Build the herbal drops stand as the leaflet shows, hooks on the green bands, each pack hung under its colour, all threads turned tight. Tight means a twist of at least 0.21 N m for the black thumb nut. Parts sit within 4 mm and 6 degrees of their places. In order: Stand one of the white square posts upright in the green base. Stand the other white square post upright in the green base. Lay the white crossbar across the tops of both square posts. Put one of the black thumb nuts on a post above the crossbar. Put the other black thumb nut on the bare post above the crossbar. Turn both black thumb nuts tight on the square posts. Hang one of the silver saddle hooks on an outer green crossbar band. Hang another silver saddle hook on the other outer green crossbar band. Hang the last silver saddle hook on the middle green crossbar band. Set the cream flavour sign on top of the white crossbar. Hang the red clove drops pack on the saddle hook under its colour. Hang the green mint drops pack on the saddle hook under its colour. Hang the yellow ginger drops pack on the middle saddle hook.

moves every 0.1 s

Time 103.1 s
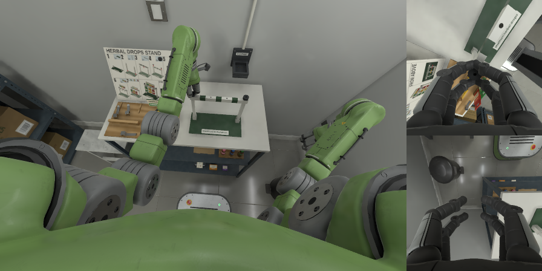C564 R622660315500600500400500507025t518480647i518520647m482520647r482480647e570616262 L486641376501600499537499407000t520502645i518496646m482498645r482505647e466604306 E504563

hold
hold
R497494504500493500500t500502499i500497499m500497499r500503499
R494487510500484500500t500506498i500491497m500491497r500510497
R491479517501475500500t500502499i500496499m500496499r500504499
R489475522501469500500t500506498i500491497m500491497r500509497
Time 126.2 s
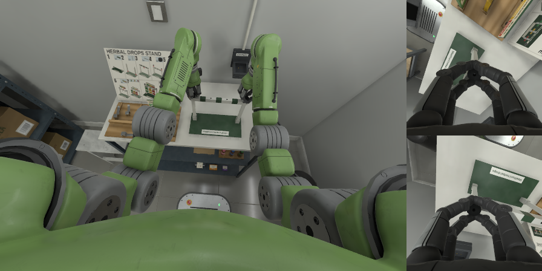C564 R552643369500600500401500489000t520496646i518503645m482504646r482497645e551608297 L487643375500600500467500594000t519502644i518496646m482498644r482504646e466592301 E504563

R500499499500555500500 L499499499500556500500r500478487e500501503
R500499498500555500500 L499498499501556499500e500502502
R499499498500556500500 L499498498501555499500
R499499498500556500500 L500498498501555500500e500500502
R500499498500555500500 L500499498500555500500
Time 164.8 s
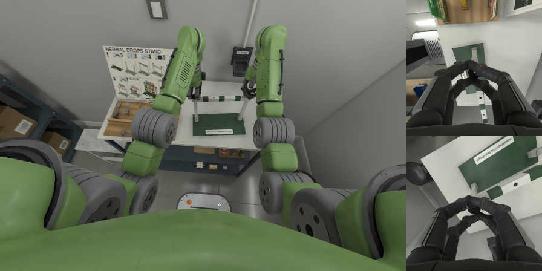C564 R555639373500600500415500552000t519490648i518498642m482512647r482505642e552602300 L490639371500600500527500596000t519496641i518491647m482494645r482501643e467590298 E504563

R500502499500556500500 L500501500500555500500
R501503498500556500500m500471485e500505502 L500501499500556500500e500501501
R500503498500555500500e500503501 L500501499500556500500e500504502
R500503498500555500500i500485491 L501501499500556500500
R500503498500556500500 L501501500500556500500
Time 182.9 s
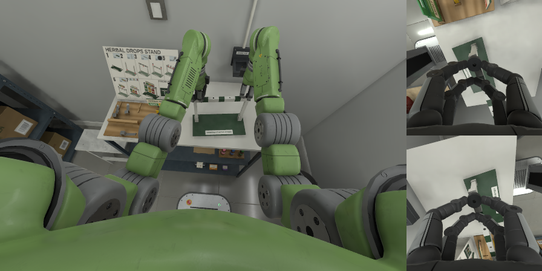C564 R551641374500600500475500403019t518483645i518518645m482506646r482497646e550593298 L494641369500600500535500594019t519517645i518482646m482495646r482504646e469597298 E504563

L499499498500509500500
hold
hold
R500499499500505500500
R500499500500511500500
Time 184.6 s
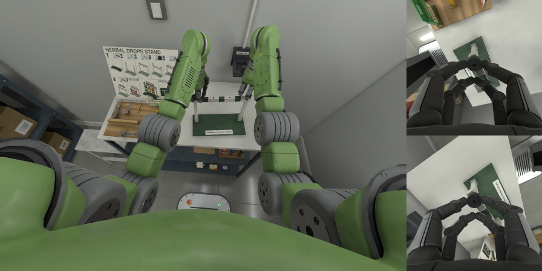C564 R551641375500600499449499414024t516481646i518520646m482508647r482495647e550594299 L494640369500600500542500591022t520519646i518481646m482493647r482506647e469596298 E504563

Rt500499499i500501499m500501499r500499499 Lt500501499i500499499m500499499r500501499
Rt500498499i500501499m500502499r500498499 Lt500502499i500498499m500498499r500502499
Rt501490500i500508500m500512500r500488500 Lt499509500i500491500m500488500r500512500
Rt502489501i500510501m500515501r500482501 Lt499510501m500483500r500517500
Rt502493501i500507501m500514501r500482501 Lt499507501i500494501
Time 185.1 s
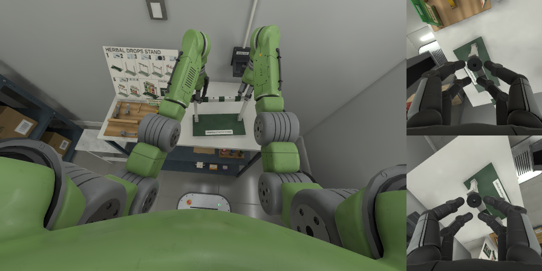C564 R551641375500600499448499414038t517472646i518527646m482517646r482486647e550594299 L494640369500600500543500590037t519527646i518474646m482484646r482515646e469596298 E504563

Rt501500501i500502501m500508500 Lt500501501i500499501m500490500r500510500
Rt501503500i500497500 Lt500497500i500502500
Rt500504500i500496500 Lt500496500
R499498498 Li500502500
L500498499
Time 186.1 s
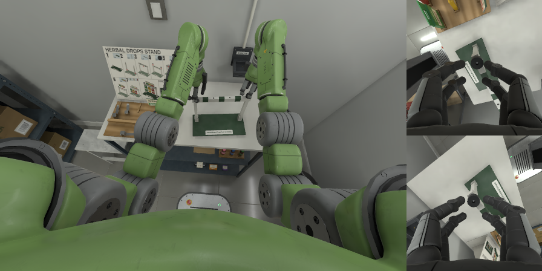C564 R555635372500600500443500418030t518477646i518523647m482522647r482477646e552592296 L491634367500600500543499590030t519524646i518478646m482478646r482522646e467593296 E504563

R538503466499516500500t500504499i500494498m500494498r500506498 L458499482499500500500t500490498i500514496m500514496r500487496
R542508463499518500500t500512496i500483494m500483494r500518494 L453511480497500500500t500504502i500494502m500493502r500507502
R543511463499519500500t500502499i500496499m500496499r500503499 L454522481497500501500i500494502
R543512463499519500500t500498502i500504502m500505502r500496502e509507486 L458530483t500506502e484521484
R543511463499519500500t500494503 L460533483m500496501r500504501
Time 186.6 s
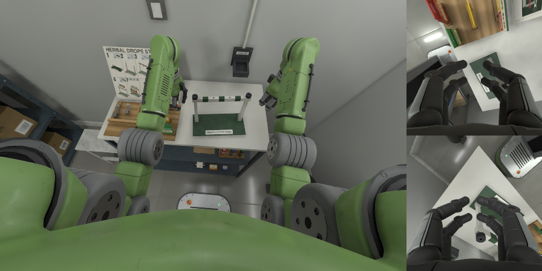C564 R576638354500600500420500439016t518483645i518514645m482514645r482486644e559598283 L468641359500600498543502590029t519523646i518478646m482477646r482523646e457598286 E504563

R544512463500519499500 L462533483500500500500
R543513463500519499500 L463532483502500500500
R542516463499519500500 L469528485
R542517463499519500500 L477520488
R542520465499518499500 L486512493501500501500
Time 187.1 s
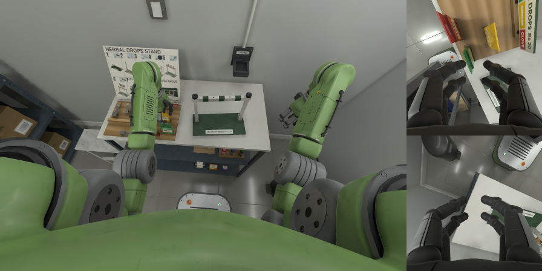C564 R599645336499600500405499470025t518480647i518520647m482521647r482480646e565605270 L451656352501600500543500590031t519524647i518477646m482476646r482524646e451608277 E504563

R541522466500518499500 L494505497
R539523467500519499500
R537522467499518499500
R532518472499515500500
R524513478500511500500
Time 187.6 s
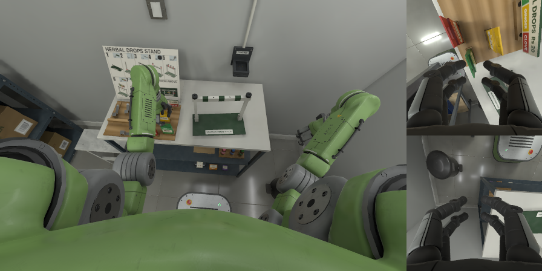C564 R618657319499600499400499501025t518480647i518520647m482521647r482480646e569613263 L450657351500600500543500590031t519524647i518477646m482476646r482524646e451609275 E504563

R514508486500507499500
hold
R500500499500501499500
hold
hold
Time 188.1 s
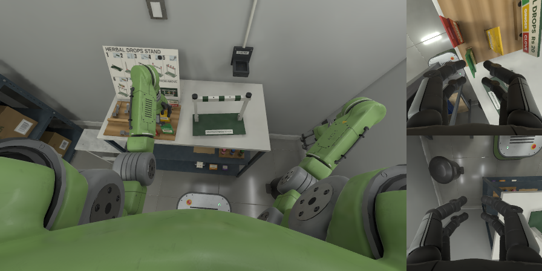C564 R622659316500600500400500508025t518480647i518520647m482521647r482480646e570615262 L450657351500600500543500590031t519524647i518477646m482476646r482524646e451609275 E504563

hold
hold
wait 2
E508499
E529495
E552491
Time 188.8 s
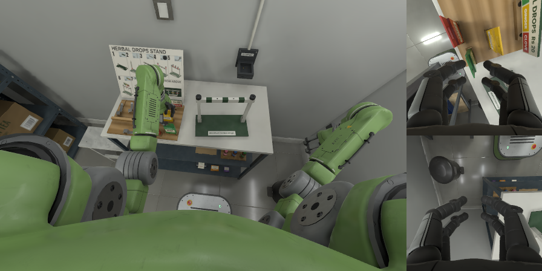C563 R627659308500600500401500514025t518480647i518520647m482521647r482480646e572615258 L457657354500600500548500588031t519524647i518477646m482476646r482524646e453609278 E507563

E562489
E549491
hold
hold
hold
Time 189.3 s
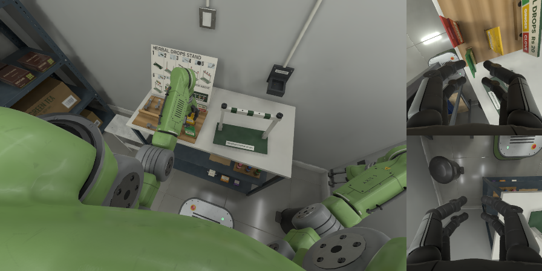C561 R639660281500600500406500533025t518480647i518520647m482521647r482480646e575615242 L482658359500600500564500576031t519524647i518477646m482476646r482524646e463610286 E519561

hold
hold
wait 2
B506500500
B517500500
B530500500
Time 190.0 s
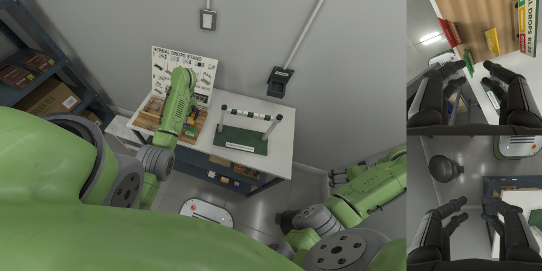C561 R640660282500600500406500533025t518480647i518520647m482521647r482480646e576616244 L482657361500600501565499576031t519524647i518477646m482476646r482524646e464610287 E519561

B539500500
B541499500
B536499500
B525500500
B511500500
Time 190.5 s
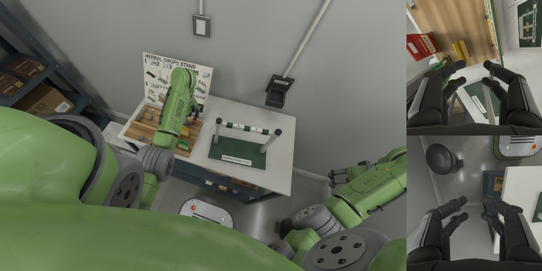C562 R639661279500600499406500533025t518480647i518520647m482521647r482480646e573615238 L481658357499600499565501576031t519524647i518477646m482476646r482524646e461610281 E519561

hold
hold
hold
hold
hold
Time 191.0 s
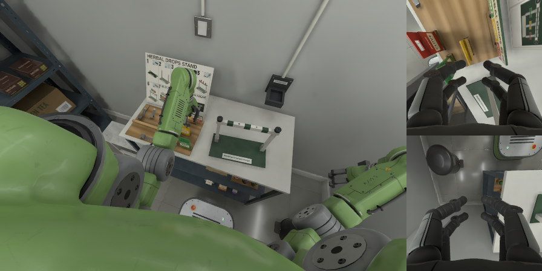C561 R640660281500600500406500533025t518480647i518520647m482521647r482480646e576616244 L482657360500600501565500576031t519524647i518477646m482476646r482524646e464610287 E519561

hold
hold
hold
hold
hold
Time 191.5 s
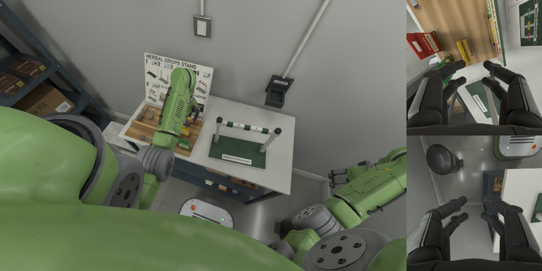C561 R639660281500600500406500533025t518480647i518520647m482521647r482480646e575615243 L482658359500600500565500576031t519524647i518477646m482476646r482524646e463610286 E519561

L495500500500493501500
L489502501499484502500
L482503499499475503500
L477503497499468504500
L474503496499464505500
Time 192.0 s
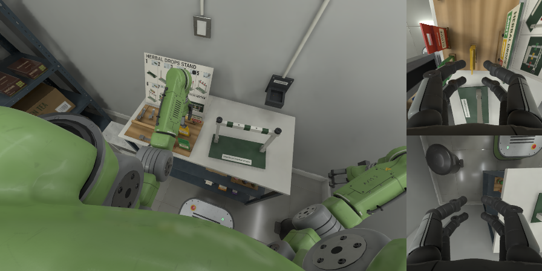C561 R639660281500600499406500533025t518480647i518520647m482521647r482480646e575615242 L474659358495600498530503595031t519524647i518477646m482476646r482524646e462611285 E519561

L474502497499463506500
R499499499 L474503497498463505500
L474503498498463505500
L474503499499463505500
L475503498499463506500e495499506
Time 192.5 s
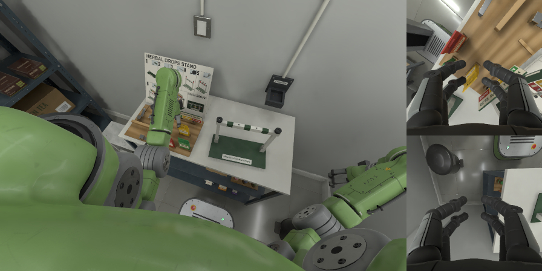C561 R640660281500600500406500533025t518480647i518520647m482521647r482480646e575615242 L460661358490599490462506592031t519524647i518477646m482476646r482524646e460613288 E519561

Re500500500 L475503497499463506500e495495506
Re500501500 L476504496500463506500e495494505
L478504497500464507500e495498505
Re501502501 L479504497501464507500e495497505
L479504497501463508500e495499505
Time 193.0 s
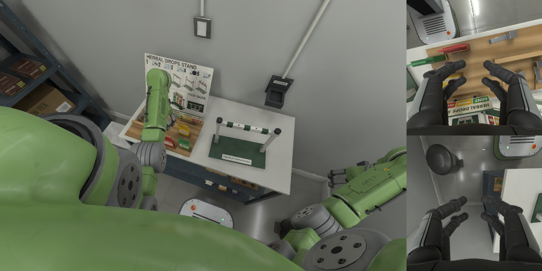C561 R640661281500600500406500534025t518480647i518520647m482521647r482480646e575617242 L449664356488598482413498549031t519524647i518477646m482476646r482524646e457612291 E519561

Re501502501 L480504497501463508500e495498505
Re501502501 L480504497501463508500e494497506
L480504497501463507500e494497506
L480505496501464508500e494499505
L481504496502464509500e494500505
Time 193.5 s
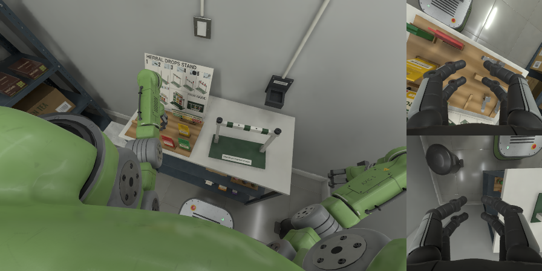C561 R640661281500600500406500533025t518480647i518520647m482521647r482480646e575617242 L438666355488596476403484484031t519524647i518477646m482476646r482524646e454611293 E519561

L483505496502464510500e495500504
L485505496502464510500e495501504
L485505496502464510500e495503504
Re499495500 L486505496502464510500e495502504
L486504496502464510500e495503504
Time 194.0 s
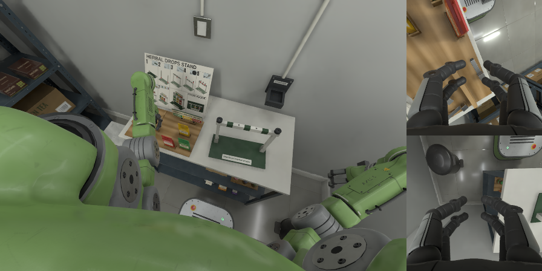C561 R640661281500600500406500533025t518480647i518520647m482521647r482480646e575617242 L430669353489595471437470428031t519524647i518477646m482476646r482524646e451612295 E519561

L485504496502464511500e494502504
L485506495501464511500e494503504
L485504496502464511500e494500504
L486505496502464511500e494502503
L486505496502465512500e495503504
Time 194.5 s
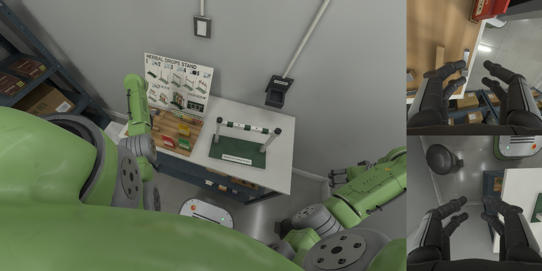C561 R640660281500600500406500533025t518480647i518520647m482521647r482480646e575616242 L423671351490594467501467406031t519524647i518477646m482476646r482524646e448611297 E519561

L486506497502465514500e495503504
L487506497502465515500
L487505498501466515500
L487505497501466515500
L487506498501466515500
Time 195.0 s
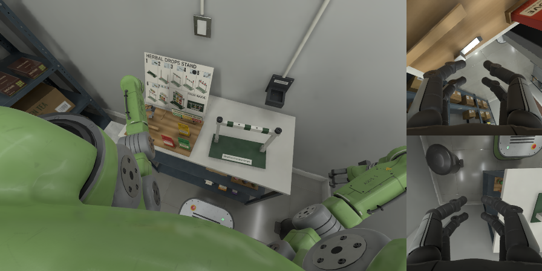C561 R640660281500600500406500533025t518480647i518520647m482521647r482480646e575616242 L416674350488592462564477426031t519524647i518477646m482476646r482524646e445614300 E519561

L487506498501466515500
L488505498501467515500
L489505497501469514500
L491504498501476511500
L494503498501484508500
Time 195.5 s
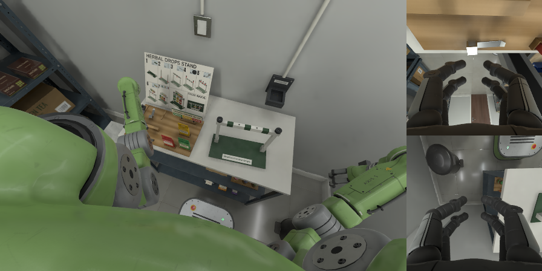C561 R640659281500600500406500533025t518480647i518520647m482521647r482480646e576616242 L410677349488589456595497469031t519524647i518477646m482476646r482524646e442618303 E519561

L497500499501492504500
L499500498
hold
L500499499500500500500
hold
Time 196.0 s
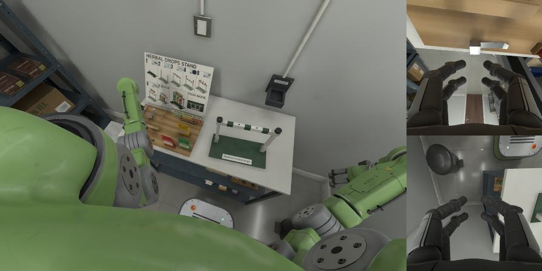C561 R640660281500600500406500533025t518480647i518520647m482521647r482480646e575616242 L410677349489589456597500474031t519524647i518477646m482476646r482524646e442618304 E519561

hold
hold
hold
L501500499
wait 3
L500508500
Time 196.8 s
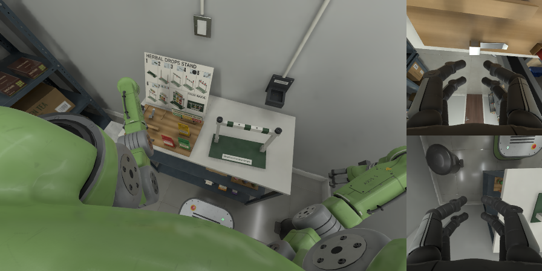C561 R640660281500600500406500533025t518480647i518520647m482521647r482480646e575616242 L410677349489589456596500474031t519524647i518477646m482476646r482524646e442618304 E519561

L501517500500499501500
L501520499e500508501
L500518499
L500515499
L500512499
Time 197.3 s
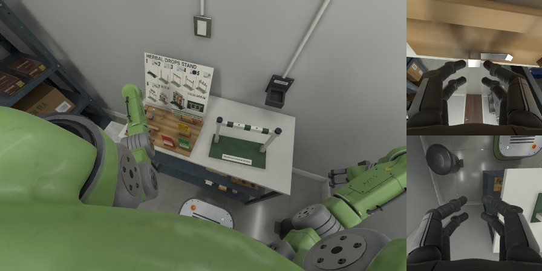C561 R640660281500600500406500533025t518480647i518520647m482521647r482480646e575616242 L410686349488589456597500475031t519524647i518477646m482476646r482524646e442623304 E519561

L500506499
L500502498
hold
Lt500497500i500502500m500502500r500498500
Lt500495500i500505500m500505500r500496500
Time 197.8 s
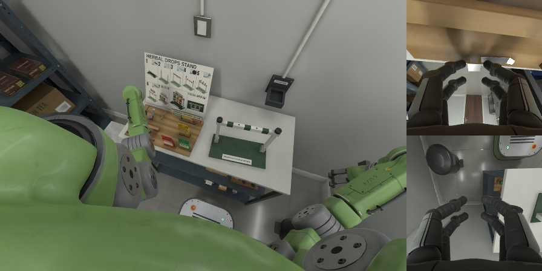C561 R640660281500600500406500533025t518480647i518520647m482521647r482480646e575616242 L410688349488589456597500475030t519523647i518477646m482477646r482523646e442624304 E519561

Lt500495500r500496500
Lt500495500i500505500m500505500r500496500
Lt500495500i500505500m500505500r500496500
Lt500495500i500505500m500505500r500496500
Lt500500499i500499500m500505500r500496500
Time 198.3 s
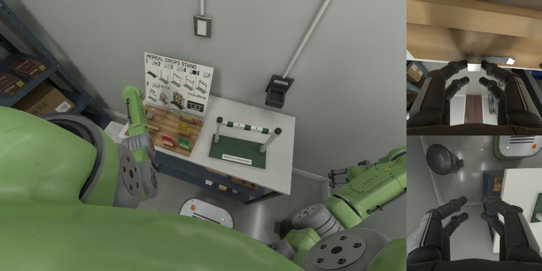C561 R640660281500600500406500533025t518480647i518520647m482521647r482480646e575616242 L410688349488589456597500475020t519517647i518482647m482484647r482518646e442624304 E519561

Lt500501499i500500499m500505500r500496500
Lm500505500r500496500
Lm500505500r500496500
Lm500505500r500496500
Lm500505500r500496500
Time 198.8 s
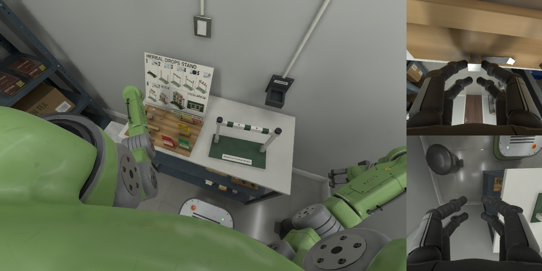C561 R640660281500600500406500533025t518480647i518520647m482521647r482480646e575616242 L410688349488589456597500475022t519519646i518481646m482491647r482512646e442624304 E519561

Lm500505500r500496500
Lr500495500
Lr500495500
Lr500495500
Lt500489496i500515494m500516491r500485492
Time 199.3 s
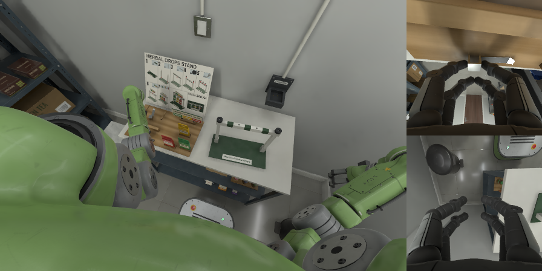C561 R640660281500600500406500533025t518480647i518520647m482521647r482480646e575616242 L410688349488589456597500475022t519519646i518481646m482494647r482508647e442624304 E519561

Lt500478490i500531485m500531480r500471481
Lt500470484i500541475m500541468r500461469
Lr500462471
hold
hold
L500491499
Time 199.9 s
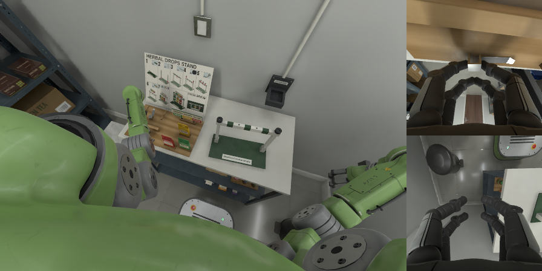C561 R640660281500600500406500533025t518480647i518520647m482521647r482480646e575616242 L410688349488589456597500475016t519516645i518484645m482496646r482505645e442624304 E519561

L500481500
L503473501501501500500
L508468503501503500500
L520468509502506500500
L531470517503510499500
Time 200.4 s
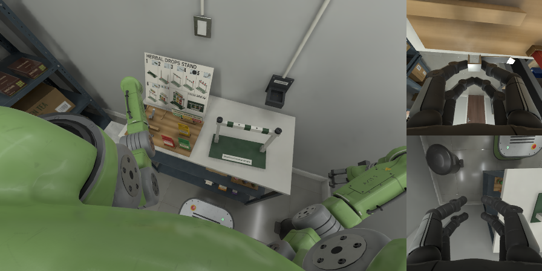C561 R640660281500600500406500533025t518480647i518520647m482521647r482480646e576616242 L413677351487590458596501472016t519516645i518484645m482496646r482505645e445618303 E519561

L538473521504513499500
L540474521505513500500
L541474520505513500500
L542475518505513500500
L543476516504513500500
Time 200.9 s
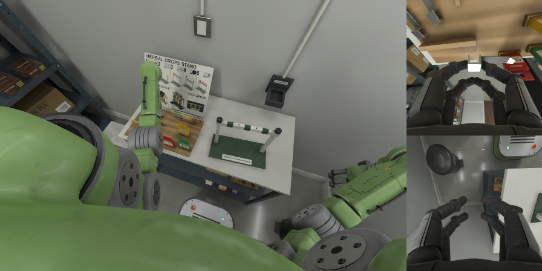C561 R640660281500600499406500533025t518480647i518520647m482521647r482480646e575616242 L433663362478593470587504450016t519516645i518484645m482496646r482505645e454611304 E519561

L544477515504513500500
L545478513504513500500
L547480511504513500500
L548481509504513500500
L548482508504513500500
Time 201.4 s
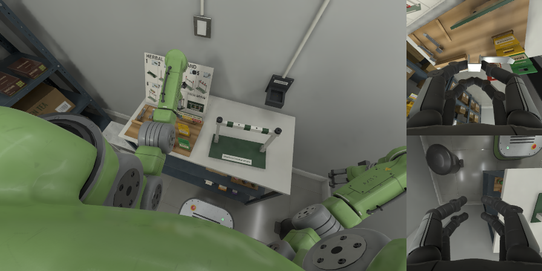C561 R640660281500600500406500533025t518480647i518520647m482521647r482480646e575616242 L457652370471594483572510432016t519516645i518484645m482496646r482505645e465605305 E519561

L548483506504513501500
L549485504504513501500
L550486503504513500500
L550486502504513500500
L549487501503512500500
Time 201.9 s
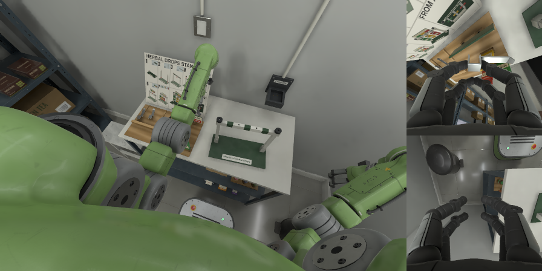C561 R639660281500600500406500533025t518480647i518520647m482521647r482480646e575616242 L486643373467594499552517416016t519516645i518484645m482496646r482505645e476602305 E519561

L549488499502512500500
L550488497502513500500e525490503
L550488495501513500500e525489502
L549488493500512499500e525488503
L549489491499512499500e526488503
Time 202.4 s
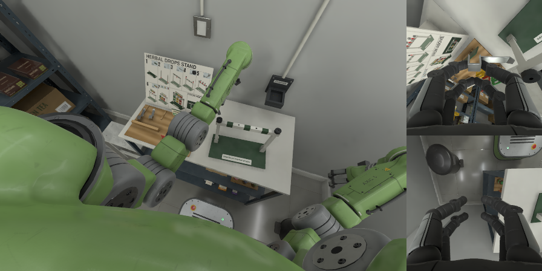C561 R639660281500600500406500533025t518480647i518520647m482521647r482480646e575616242 L512637372467594508532519407016t519516645i518484645m482496646r482505645e489597306 E519561

L549490489498513499500e527487503
L548491486497513500500e528486501
L547492482497512501500e528486499
L545494477497512502500e528487496
L542497471496513503500e527488492
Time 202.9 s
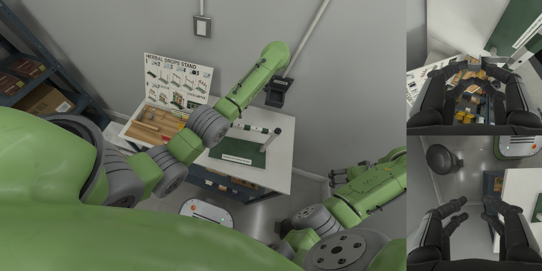C561 R639660281500600500406500533025t518480647i518520647m482521647r482480646e575616242 L536633366467594510512515402016t519516645i518484645m482496646r482505645e504590305 E519561

L540499467495512504500e526487490
Re501501501 L537502464495512505500e527486488
L535503462495511506500
L533503462495511506500
L532503463495511505500
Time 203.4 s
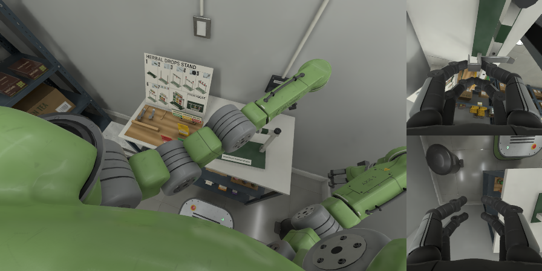C561 R639661281500600500406500533025t518480647i518520647m482521647r482480646e574617242 L558635346459591510487505401016t519516645i518484645m482496646r482505645e518583299 E519561

L525502470496509504500
L516501479498506503500
L507500489499503501500
hold
L498499499
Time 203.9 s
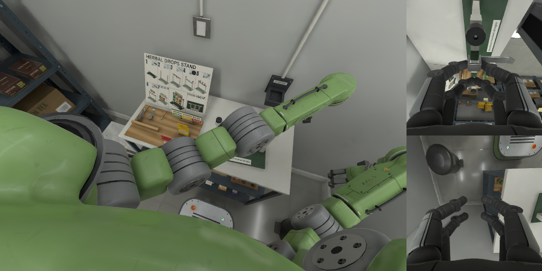C561 R639661281500600500406500533025t518480647i518520647m482521647r482480646e574617242 L566636337455589511477500403016t519516645i518484645m482496646r482505645e525580295 E519561

hold
hold
L496501499499500500500
L495503499
L495504500
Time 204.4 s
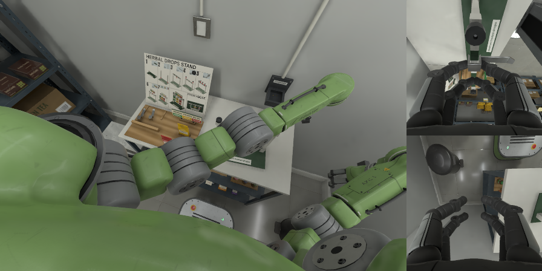C561 R639661281500600500406500533025t518480647i518520647m482521647r482480646e574617242 L566637337455589510477499403016t519516645i518484645m482496646r482505645e525581295 E519561

L496504500
L497504499
L498505499
L498505499
L498505499
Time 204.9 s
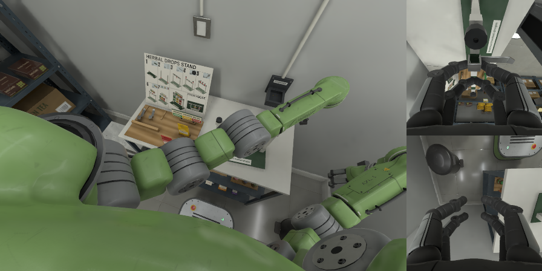C561 R639661281500600500406500533025t518480647i518520647m482521647r482480646e574617242 L566639337455589510477499403016t519516645i518484645m482496646r482505645e525583295 E519561

L498504499
L498505499
L497505499
L498505500
L498505499
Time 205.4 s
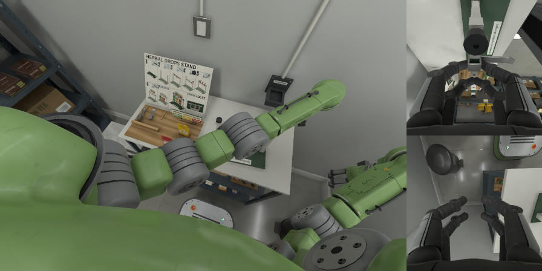C561 R639661281500600500406500533025t518480647i518520647m482521647r482480646e574617242 L566642337455589510477499403016t519516645i518484645m482496646r482505645e525586295 E519561

L498505499
L498503499
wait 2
Lt500474486i500536480m500536473r500465475
Lt500488495i500518493m500518490r500483491
Lt500501500i500501500m500501500r500500501
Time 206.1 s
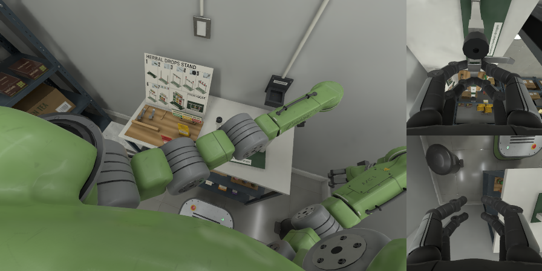C561 R639661281500600500406500533025t518480647i518520647m482521647r482480646e575617243 L566644337456589510477499403016t519516645i518483645m482496646r482505646e525587296 E519561

L498500499t500501500i500499500m500499500r500501500
Lt500501500i500498500m500498500r500501500
Lt500501499m500498499r500501499
Lt500503500i500497500m500497500r500503500
Lt500507500i500493500m500487500r500513500
Lt500507501m500480500r500517500
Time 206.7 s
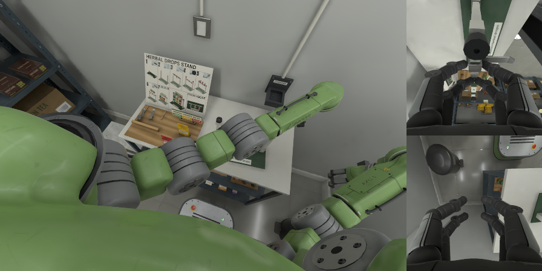C561 R639661281500600500406500533025t518480647i518520647m482521647r482480646e574617242 L566644337455589510477499403026t519521646i518479646m482492645r482510646e525587295 E519561

Lt500504501i500497501m500479501r500518501
Lt500500501i500501501m500491501r500508501
Li500503501m500500501r500501501
hold
L498498499m500503500
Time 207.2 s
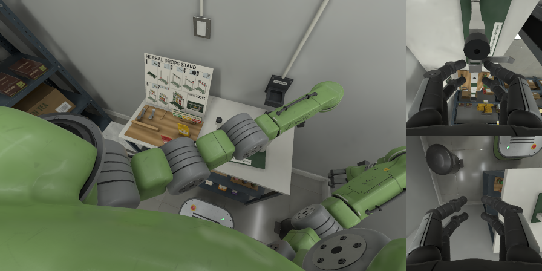C561 R639661281500600500406500533025t518480647i518520647m482521647r482480646e574617242 L566644337455589510477499403031t519524647i518477647m482476647r482524647e525587295 E519561

Lr500498500
L501493498t500499500r500499500
L503487498i500498500m500499500r500501500
L499480499502499499500
L490477502504499498500
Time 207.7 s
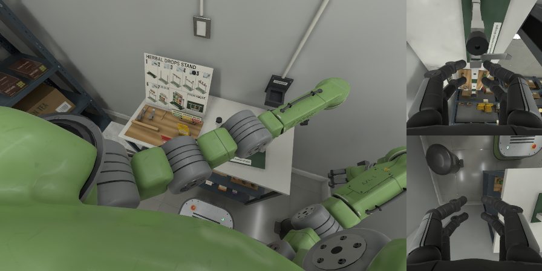C561 R639661281500600500406500533025t518480647i518520647m482521647r482480646e574617242 L567639337456589510478500403030t519523647i518477647m482477647r482523647e525583295 E519561

L476480506507499498500
L462486510509499497500t500501500
L453490512510499496500
L448491514511499496500
L445492516510498497500
